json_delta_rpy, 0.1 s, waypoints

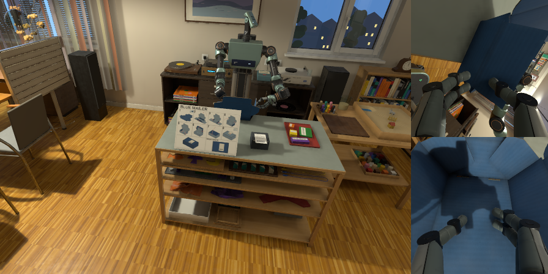R 624 -3 822, 3 66 -75, 99 9 11, 44, tips 0 -31 146, 12 30 147, -12 30 146. L 569 177 896, 14 -86 -50, 40 -41 82, 32, tips 0 25 146, 12 -24 146, -12 -24 146. Base. Camera 2497 37 1754, -83 -13 -54, -18 98 3

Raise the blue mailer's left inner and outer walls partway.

{"right": {"position": {"x": -1.8, "y": -0.4, "z": -15.9}, "rotation": {"roll": -0.8, "pitch": 0.9, "yaw": -0.8}, "grip": 0.37, "thumb": {"thumb_x": 0.0, "thumb_y": -1.8, "thumb_z": 1.0}, "index": {"index_x": 0.0, "index_y": -0.4, "index_z": -0.1}, "middle": {"middle_x": 0.0, "middle_y": 3.0, "middle_z": 1.7}}, "left": {"position": {"x": 7.3, "y": -11.4, "z": 0.1}, "rotation": {"roll": 3.2, "pitch": -6.2, "yaw": -5.7}, "grip": 0.26, "thumb": {"thumb_x": 0.0, "thumb_y": 0.9, "thumb_z": -0.5}, "index": {"index_x": 0.0, "index_y": -0.3, "index_z": 0.1}, "middle": {"middle_x": 0.0, "middle_y": -0.3, "middle_z": 0.1}}, "base": {"forward": 0.1, "left": -0.5, "turn_left": 0.0}}
